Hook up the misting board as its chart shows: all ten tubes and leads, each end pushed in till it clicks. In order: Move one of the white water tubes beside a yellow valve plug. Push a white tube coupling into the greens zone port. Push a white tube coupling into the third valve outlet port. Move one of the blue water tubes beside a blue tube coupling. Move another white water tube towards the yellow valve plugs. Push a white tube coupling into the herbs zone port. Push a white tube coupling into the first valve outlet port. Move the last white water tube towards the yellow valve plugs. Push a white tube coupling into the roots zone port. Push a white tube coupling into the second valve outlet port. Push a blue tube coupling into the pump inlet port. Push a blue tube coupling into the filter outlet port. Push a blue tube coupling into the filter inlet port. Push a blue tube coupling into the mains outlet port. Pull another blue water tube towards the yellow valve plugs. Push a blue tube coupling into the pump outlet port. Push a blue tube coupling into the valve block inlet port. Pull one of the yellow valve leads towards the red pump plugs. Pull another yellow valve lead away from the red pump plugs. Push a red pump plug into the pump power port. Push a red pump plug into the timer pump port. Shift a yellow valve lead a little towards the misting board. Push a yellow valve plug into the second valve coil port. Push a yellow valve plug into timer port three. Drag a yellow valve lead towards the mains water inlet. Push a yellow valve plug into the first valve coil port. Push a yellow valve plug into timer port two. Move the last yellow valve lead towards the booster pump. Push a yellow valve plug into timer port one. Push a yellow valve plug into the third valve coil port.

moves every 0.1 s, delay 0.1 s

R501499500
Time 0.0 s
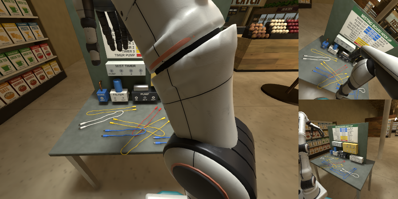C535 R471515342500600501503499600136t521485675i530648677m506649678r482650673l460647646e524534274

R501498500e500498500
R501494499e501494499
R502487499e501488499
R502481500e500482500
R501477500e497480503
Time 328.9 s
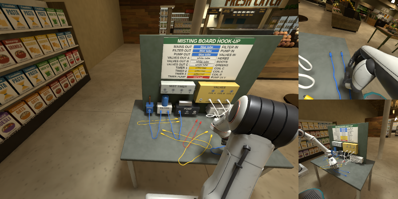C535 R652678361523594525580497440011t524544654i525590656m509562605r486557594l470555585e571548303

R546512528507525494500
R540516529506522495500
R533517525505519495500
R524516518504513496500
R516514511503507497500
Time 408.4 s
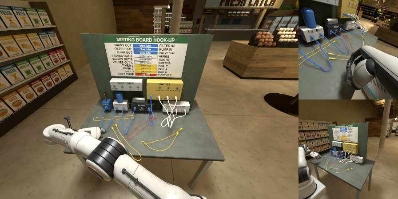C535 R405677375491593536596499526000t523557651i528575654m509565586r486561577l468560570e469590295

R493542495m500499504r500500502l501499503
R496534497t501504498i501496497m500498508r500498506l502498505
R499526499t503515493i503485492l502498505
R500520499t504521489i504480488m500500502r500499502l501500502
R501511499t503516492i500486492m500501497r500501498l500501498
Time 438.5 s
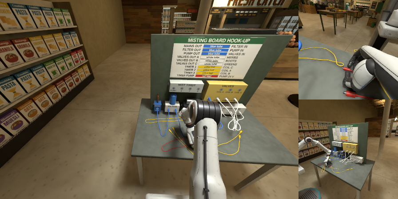C535 R608696375546588503506501400003t524549655i525584657m509562606r486557594l470555585e557571332

Rt500503500i501494500
Rt500504500i501494500
Rt500499500i500499499
Rt500501499i500498498m500500498r499500498l500500499
R500500499t501504498i501496497m500499495r500500496l501500496
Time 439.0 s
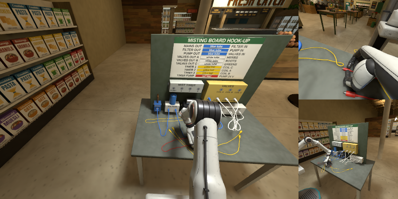C535 R608696375546588504506501400000t524550655i526579657m509562606r486557594l470555585e557571332

R500501499t501505498r500500496l501501496
Rt501505498i501496498m500500495r500500496l501501496
Rm500500495r500500496l501501496
R500501499m500500496r500500496
Rm500500496r500501496l500501497
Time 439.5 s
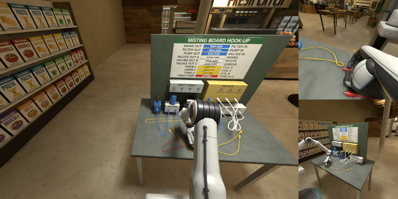C535 R608697375546588504506501400000t525551654i527578656m509561597r486557587l470557578e557571332

R500500499m500500496r500501496l500501497
Rm500500496r499501496l500501497
Rm500501496r499501497l500501497
hold
Ri500496499m500502498r500502498l500501498
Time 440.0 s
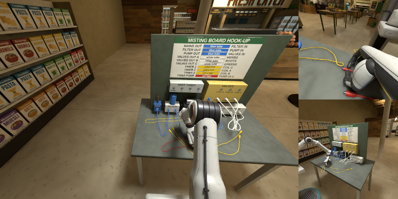C535 R608697375546588504506501400000t525551654i527578656m509562591r486558581l469558573e557571332

hold
R500499499t501510496i501491496m500501501r500502500l501500501
R500498499t502518492i503484491m500500502r500501502l501499502
R500494499t503523488i504479487m500500501r499501501
R500489500m500500499r499501499l500500499
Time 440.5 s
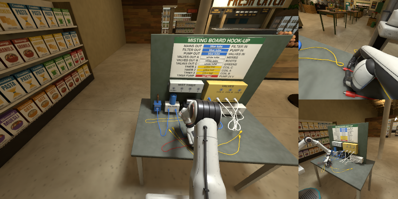C535 R608696375546589503506501400000t525552654i526578657m509563591r486560582l469559574e557571332

R500480505500496499500t504524487i505478486l500501499
R501470513498490499500t503520490i503481489m500501498r500501498l500501498
R502468521496484499500t502516492i502485492m500501498r500501497
R503476526495478498500t502517491i503483491r500501498
R503484529494476497500t503519490i504482489
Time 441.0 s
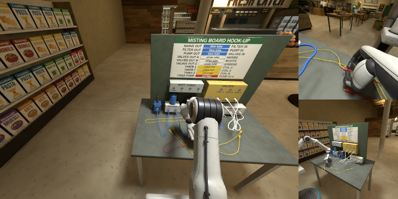C535 R608683382546588509524497403000t525552655i526578657m509565588r486561579l469560572e553565328

R504488531494475497500t503522488i503479487
R504491533495474497500t503524486i500477484
R504493533495474497500i504478485m500500501
R504494534495474498500
R504494535495474498500t504524486
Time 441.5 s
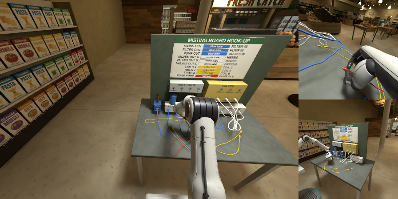C535 R610678400543588520566485426000t524552655i527577657m509565589r486562579l469560571e550565328

R504495536496474498500
R504496537496474498500
R505497538496474498500
R505498539496475498500
R505498537496477498500
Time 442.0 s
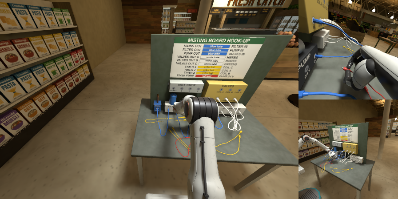C535 R612676421533590529591477466000t524552655i527577657m509565589r486562579l469560571e551565329

R504498534497479498500
R503499529499484499500
R503499524500490500500
R502499516500495500500
R501499507
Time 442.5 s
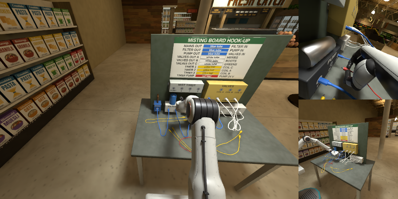C535 R613676438526591533596474495000t524552655i527577657m509565589r486562579l469560571e553568331

Rt504523487i503480488
Rt504518490i502484491m500500498
Rt503514493i501488494m500500497r500501498l500501499
Rt503512494i500491495m500500499r500501499
R500500504501499500500l501500500
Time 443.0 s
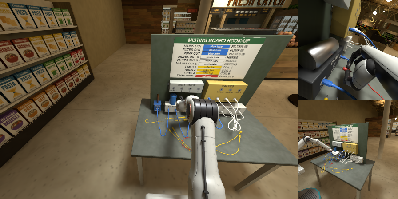C535 R613676439526591533596474496000t524552655i527577657m509565587r486562578l468560571e553568331

R500500513502498500500m500500501r500500501l501499501
R500500517
R500499515
R500499510t503512493m500500501r499499500
R500499506
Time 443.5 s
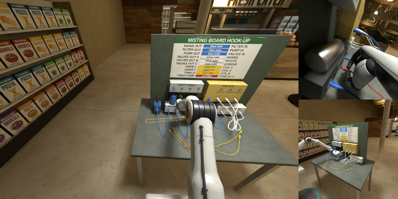C535 R613676446525590535597474497000t525552655i527577657m509565588r486562579l469560571e553573334

R500499504
R500498503l501500501
R500498503t503514493i501489494
Rt503516492i502487493
Rt504518490i503485491
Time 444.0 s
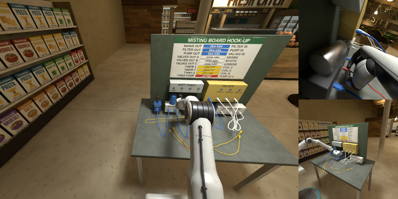C535 R613676448525590535597474497000t524552655i526578657m509565589r485561579l469560572e553574335

Rt504520489i503483490
Rt504522487i502480487
Rt504524486i501477485
hold
R499499502
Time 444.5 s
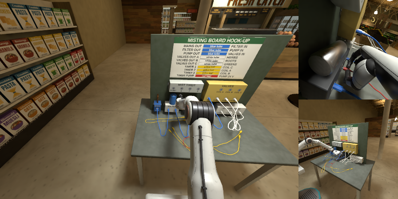C535 R613676448525590535597474496000t524553655i528578658m509565589r485561579l469560572e553575335

R499499504500500500500
R499499506500501500500
R498499507499502499500
R498499508499503499500
R499498508500502500500
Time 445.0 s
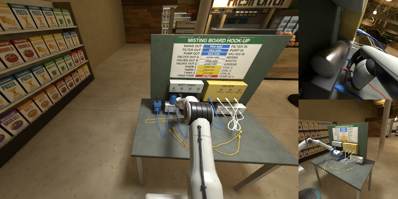C535 R613676449527590534596474494000t523553655i527578658m509565589r485561579l469560572e553578337

R500499505
R500499504501500500500
hold
hold
R500499502
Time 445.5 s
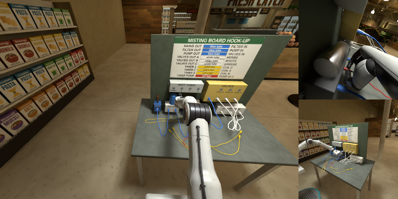C535 R613676450527590534596474492000t523553655i527578658m509565589r485561579l469560572e553578338

R500499500t506518490i503483490
R500500499t502506497i501494497l501500500
R500500499t500499500i501500500l500500501
Ri501501500l500500501
Rt500498500i500502500l501500500
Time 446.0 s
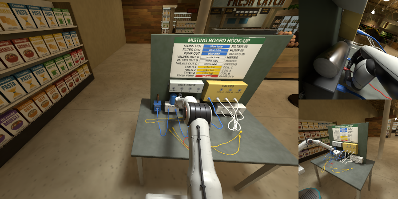C535 R613676450527590534596474492000t523551655i527579658m509565589r485561579l468559572e553578337

Rt500497500i500503500l501500500
Rt500494500i499507500m500499503r500499502l501499501
Rt500492500i498512499m500498509l500500504
Rt501495500i498508499m500497510r501497508l501498505
Rt501496500i499503499m499499510r500498506l502497508
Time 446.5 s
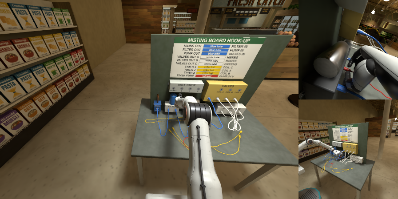C535 R613676450527590534596474492010t523545654i525591657m509562597r486559583l468558576e553578337

Ri500499500m499500507r501496506l501499505
Rt501497501m500500503r500498505l500500504
Rm500500503r500500503
Rt502497501r500500502l500500502
Rr500501502l501499502
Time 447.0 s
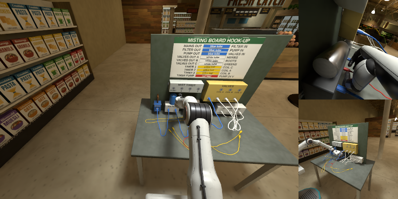C535 R613676450527590534596474492010t524544654i525590657m509561605r486556591l469557583e553578337

Rt501497501r500501502
Rr500501502
R498499498t500493501i499502500
R498498494t500492501i499503500
R497496487t500492501
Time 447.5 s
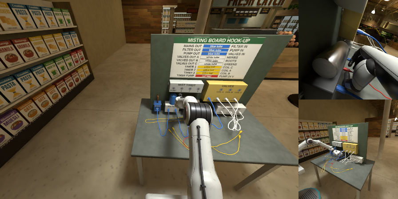C535 R613676449527590534596474492013t526542655i524592657m509562605r486557593l470556584e553577336

R495494480t499493501
R494492472t499495500
R493488459
R492484448500501500500t499499500
R491483443501504500500t499503500
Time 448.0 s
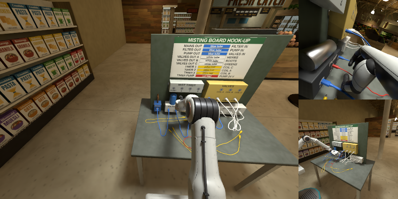C535 R610671431527590535596474492021t524535655i524593657m509562605r486557593l470556584e551561325

R491485441500507501500t500505500
R491487441500509501500
R491488441500510501500
R490489441500512501500
R490489440501513501500
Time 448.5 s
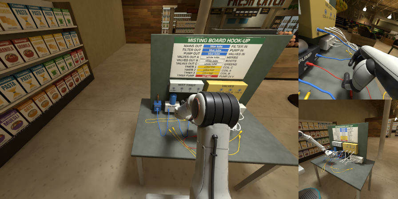C535 R606664399532589533594475476016t524540655i524593657m509562605r486557593l470556584e547546308

R490491440501514502500
R489492441501515502500
R488492442501517502500
R488493441501519502500
R487496443502521502500
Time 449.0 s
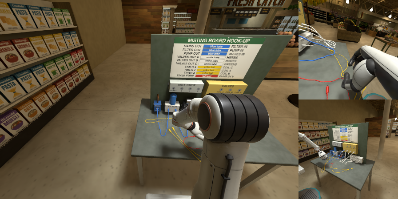C535 R600660367538589527584480450016t524540655i524593657m509562605r486557593l470556584e544537292

R487498448502524502500
R487502460503527503500
R488506475503529503500
R489511495503529503500
R491516513503528504500
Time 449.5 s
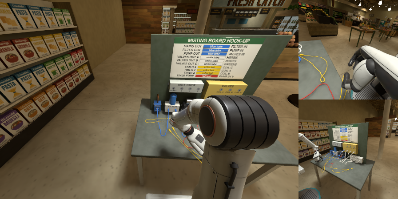C535 R594662349544588515551488415016t524540655i524593657m509562605r486557594l470556584e544538294

R493520530503528504500
R496523544504528504500
R498524552504525503500
R499524554504521503500
R500522551504518503500
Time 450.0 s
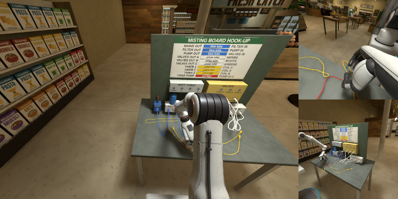C535 R591673371543590498506495400016t524540655i524593657m509562605r486557594l470556584e549558323

R502521549504516502500
R502521546505514502500
R503521542505513502500
R504519536504511502500
R505518526503508501500
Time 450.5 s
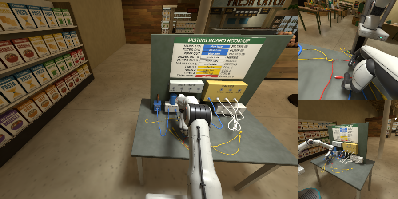C535 R591684394539592490477499403016t524540655i524593657m509562605r486557594l470556584e555586340

R505514516503504500500
hold
hold
hold
hold
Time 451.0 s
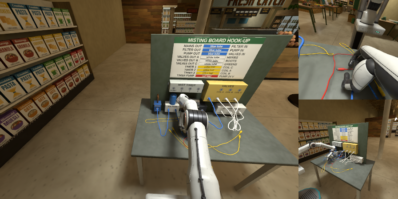C535 R593688398539592490473501404016t524540655i524593657m509562605r486557594l470556584e557593343

hold
hold
R500500500
R500500501
R500499500
hold
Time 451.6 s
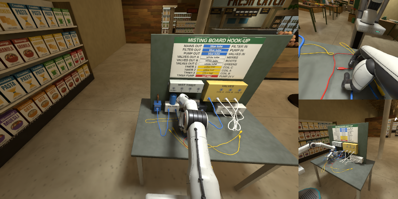C535 R592688398538592491474501404016t524540655i524593657m509562605r486557594l470556584e557594343

hold
R512507490499494496500i501497500
R521514481498488493500t500503500i501496500
R515515485499491494500
R505511495t500502499i500497499
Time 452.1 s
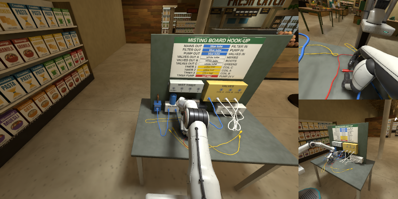C535 R599693394546589494485501401012t525542655i525590657m509562605r486557594l470556584e556589342

R500510499t500506497i501493496m500500497r500501497l500500498
R500509499t500498500i500499500m500500501r499500500l500500501
Rt500502499i500496499m500500499r500500499l500500499
Rt500499502i499503502m500500502r500500502l501500501
Rt500500501r500500502
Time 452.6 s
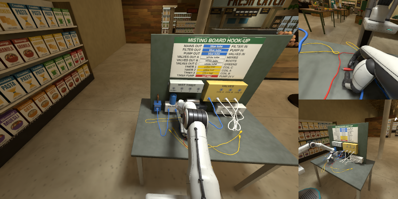C535 R599696394546588494485501401008t525545654i525586656m509561604r486557592l470556584e556591342

hold
Ri500501500
hold
R500499498
hold
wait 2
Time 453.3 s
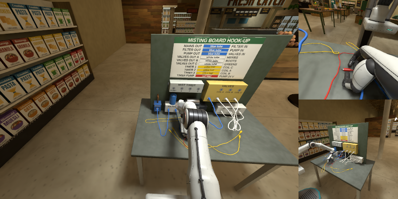C535 R599696393546589494485501401010t525544655i525589657m509561606r486557594l470556584e556591342

Rt500506500i500495500
hold
Ri501495500
Rt500502500i501495500
Rt500502500i501495500
Rt500503500i500495500
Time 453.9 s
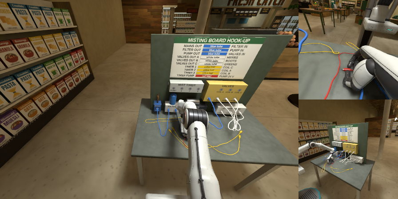C535 R599696393546589494485501401000t525550655i526581657m509561605r486557594l470556584e556591342

Rt500504500i500495500
R500500499t500501499i500497499m500501499r500500499
Rt500505498i501494497m500500496r500500496l500500497
Rt500506497m500500495l501500496
R501500499m500500495r500500496
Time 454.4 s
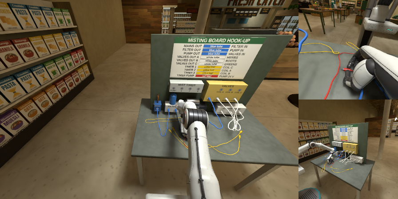C535 R599696393546589494485501401000t525551655i526578657m509562602r486557591l470556582e556591342

Rm500500495r500500496l501501496
Rm500500496r500500496
R500500499m500500496r500501496l500501497
Rm500500496r500501496l500501497
Rm500500496r500501496l500501497
